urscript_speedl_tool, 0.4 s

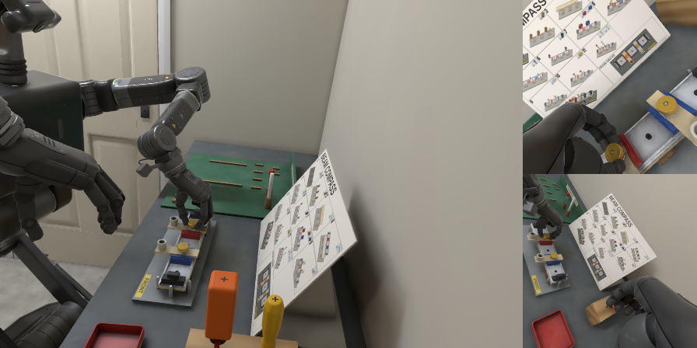R -219 282 386, 0 100 0, 84 0 54, 64, tips 14 7 124, 21 86 126, 4 87 126, -13 87 122, -27 89 109. L -119 518 763, 0 100 0, -98 0 19, 16, tips 17 -29 124, 24 -61 125, 6 -60 125, -10 -43 56, -22 -42 50. Base. Camera 593, 5 43 90, 99 -11 0

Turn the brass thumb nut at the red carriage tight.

speedl(in_tool([0.000, 0.000, 0.000, 0.00, 0.00, 0.00]), a=5) # right
rq_move(85) # right
set_thumb([0.000, 0.000, 0.000]) # right
set_index([0.000, 0.000, 0.000]) # right
set_middle([0.000, 0.000, 0.000]) # right
set_ring([0.000, 0.000, 0.000]) # right
set_little([0.000, 0.000, 0.000]) # right
speedl(in_tool([0.000, 0.000, 0.000, 0.00, -0.01, 0.16]), a=5) # left
rq_move(252) # left
set_thumb([0.000, 0.000, 0.000]) # left
set_index([0.000, 0.000, 0.000]) # left
set_middle([0.000, 0.000, 0.000]) # left
set_ring([0.000, 0.000, 0.000]) # left
set_little([0.000, 0.000, 0.000]) # left
set_base([0.000, 0.000, 0.000])
